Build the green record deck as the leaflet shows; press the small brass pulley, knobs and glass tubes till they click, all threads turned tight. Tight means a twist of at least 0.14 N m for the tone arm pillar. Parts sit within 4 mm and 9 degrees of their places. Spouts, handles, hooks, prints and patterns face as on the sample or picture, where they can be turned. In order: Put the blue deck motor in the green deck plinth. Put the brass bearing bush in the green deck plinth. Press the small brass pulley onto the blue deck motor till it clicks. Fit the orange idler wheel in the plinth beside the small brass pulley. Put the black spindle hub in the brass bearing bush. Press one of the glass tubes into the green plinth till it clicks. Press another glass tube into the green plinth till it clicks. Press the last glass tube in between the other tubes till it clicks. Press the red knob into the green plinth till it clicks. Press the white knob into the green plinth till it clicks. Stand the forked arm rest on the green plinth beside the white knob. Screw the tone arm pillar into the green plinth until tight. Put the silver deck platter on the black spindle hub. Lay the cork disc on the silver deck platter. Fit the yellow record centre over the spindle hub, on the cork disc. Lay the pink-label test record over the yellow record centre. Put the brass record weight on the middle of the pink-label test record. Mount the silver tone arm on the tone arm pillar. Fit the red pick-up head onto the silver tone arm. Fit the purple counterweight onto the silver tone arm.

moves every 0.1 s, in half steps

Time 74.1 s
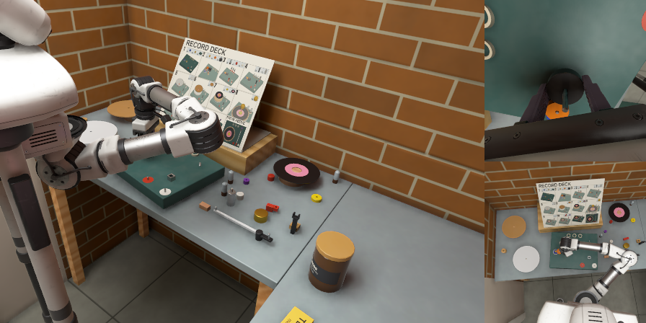C531 R429661521500600499480499402053e484602449

hold
hold
hold
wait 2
R500474500
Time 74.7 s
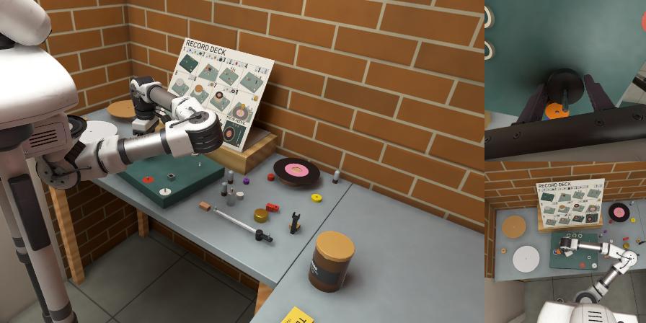C531 R429661521500600499480499402059e484602449

R502446499
R507418499
R520414496500500500469e492474483
R554448490e503500459
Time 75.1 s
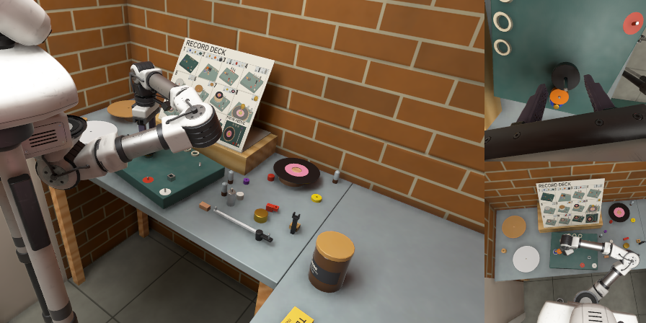C531 R431647520501600499480499402059e483596447

R589494482e512528439
R609522479
R612526479500500500500
R610528478
